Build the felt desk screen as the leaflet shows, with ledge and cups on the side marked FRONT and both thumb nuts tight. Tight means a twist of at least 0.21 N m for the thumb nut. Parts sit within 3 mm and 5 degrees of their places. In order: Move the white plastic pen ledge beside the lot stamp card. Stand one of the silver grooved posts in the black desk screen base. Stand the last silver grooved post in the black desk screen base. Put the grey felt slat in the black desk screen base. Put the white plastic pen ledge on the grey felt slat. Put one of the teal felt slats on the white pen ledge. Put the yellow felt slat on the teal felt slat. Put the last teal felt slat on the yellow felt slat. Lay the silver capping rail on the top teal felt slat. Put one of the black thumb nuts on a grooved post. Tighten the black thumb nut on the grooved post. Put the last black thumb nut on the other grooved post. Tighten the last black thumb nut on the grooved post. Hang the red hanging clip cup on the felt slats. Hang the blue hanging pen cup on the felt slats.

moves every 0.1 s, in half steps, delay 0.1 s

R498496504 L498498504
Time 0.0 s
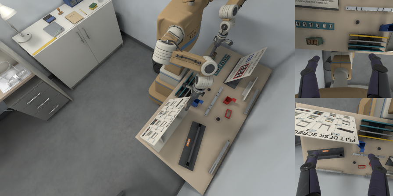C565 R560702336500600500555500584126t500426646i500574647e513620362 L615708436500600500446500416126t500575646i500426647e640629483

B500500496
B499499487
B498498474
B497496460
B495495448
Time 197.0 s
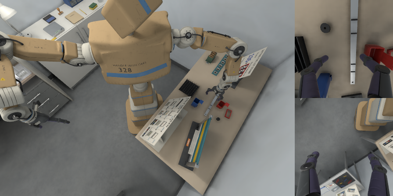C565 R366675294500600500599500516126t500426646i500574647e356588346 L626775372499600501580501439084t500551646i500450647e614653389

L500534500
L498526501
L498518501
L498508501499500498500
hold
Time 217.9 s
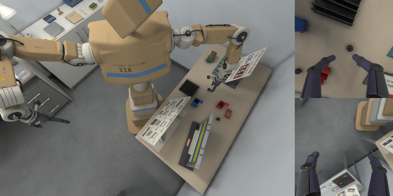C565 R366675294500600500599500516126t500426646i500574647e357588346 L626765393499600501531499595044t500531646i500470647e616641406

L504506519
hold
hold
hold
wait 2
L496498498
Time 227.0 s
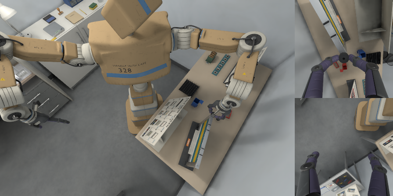C565 R365675294500600500599500516126t500426646i500574647e356588347 L590704312500600500435500576021t500519646i500481646e605616361

L502504503
L501504504
L500504503
L500506503
L500506503
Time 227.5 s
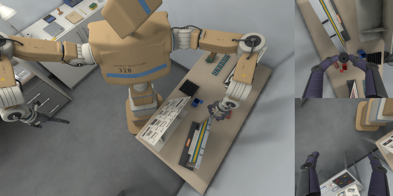C565 R365675294500600500599500516126t500426646i500574647e356588347 L591706312500600500435500576021t500519646i500481646e605617361

L500504503
L500502503
L500500503
hold
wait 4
L500500503500546500500t500477489i500534482
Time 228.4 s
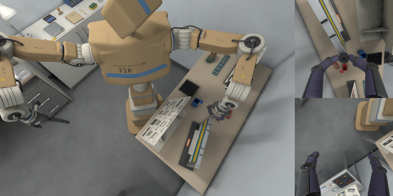C565 R365675294500600500599500516126t500426646i500574647e356588347 L590707312500600500435500576021t500519646i500481646e605618361

L500500503500592500500t500468482i500545471e494490495
L501498504500610500500t500467482i500545470
L501498504500610500500
L501498504500612500500
L499498506500612500500i500546470
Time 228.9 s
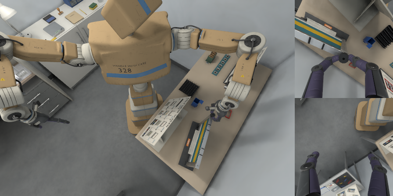C565 R365675294500600500599500516126t500426646i500574647e356588347 L591707313500600500513500599020t500518645i500481646e604616361

L500498503502610499500
L500498503502612499500
L500498503500612500500e499504496
L501498504500610500500
L502498503500610500500
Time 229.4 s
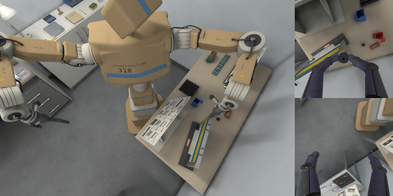C565 R365675294500600500599500516126t500426646i500574647e356588347 L590707313500600500588500548020t500518645i500481646e604615361

L502498503500610500500e497502495
L502498503500612500500
L502498503500612500500
L501498502500610500500e498504494
L500498503500610500500
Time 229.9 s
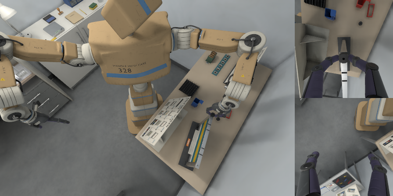C565 R365675294500600500599500516126t500426646i500574647e356588347 L591707313500600500582500442020t500518645i500481646e604616361

L500498503499614498500
L501498502499610498500e498500497
L501498502500610500500
L501498502500612500500
L500498500500614500500e499504496
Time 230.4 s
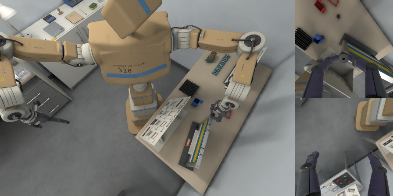C565 R365675294500600500599500516126t500426646i500574647e356588347 L591707313500600500492500400020t500518645i500481646e604615360

L500498503500610500500
L500498503500610500500
L498496501500610500500e498500497
L498496501500610500500
L500498503500610500500
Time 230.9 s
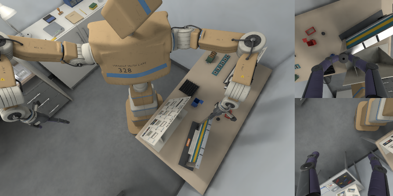C565 R365675294500600500599500516126t500426646i500574647e356588347 L591707312500600500410501456020t500518645i500481646e604615360

L500498503498612501500
L500496503500606500500
L500496503500568500500
hold
hold
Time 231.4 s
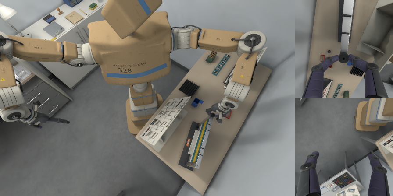C565 R365675294500600500599500516126t500426646i500574647e356588347 L591707312500600500406500534020t500518645i500481646e603614360

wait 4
Lt500483493i500526488
Lt500501500i500501500
L500498503500502500500t500502500i500498500
Lt500504500i500496500
L500498503t500506500i500494500
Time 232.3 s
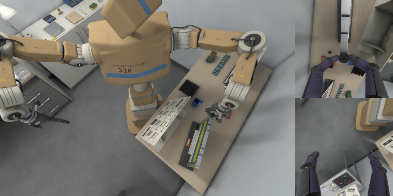C565 R365675294500600500599500516126t500426646i500574647e356588347 L591707312500600500406500535026t500521646i500479646e603614360

Lt500507500i500493500
Lt500505500i500495500
Li500498500
hold
hold
L500496503500474500500
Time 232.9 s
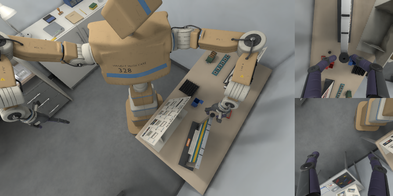C565 R365675294500600500599500516126t500426646i500574647e356588347 L591707312500600500406500535038t500528646i500473646e603614360

L500494503500430500500
L500494503500400500500
L500496503500392500500
L500496503500388500500e500506497
L500498503500390500500
